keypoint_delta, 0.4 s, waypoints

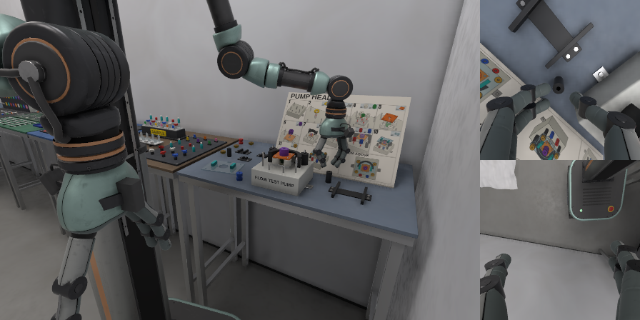R -146 237 236, 0 100 0, 30 0 95, 126, tips 0 -75 146, 12 74 147, -12 74 147. L 287 302 769, 0 100 0, -97 0 -24, 25, tips 0 22 146, 12 -20 147, -12 -21 147. Base. Camera 374, -1 35 94, 100 2 0

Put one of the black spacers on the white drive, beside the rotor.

R500500500 L499526500498500498506500500t500500500i500500500m500500500 B500500500
